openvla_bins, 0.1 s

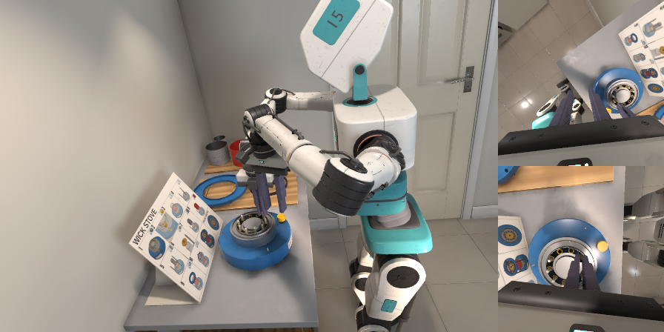R 50 166 1198, 18 87 46, 93 1 -38, 7. L 72 110 910, 18 87 46, -83 -11 54, 37. Base. Camera 829, -18 -87 -45

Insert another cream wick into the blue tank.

128 131 129 128 128 128 40 128 128 128 128 128 128 73 128 128 128
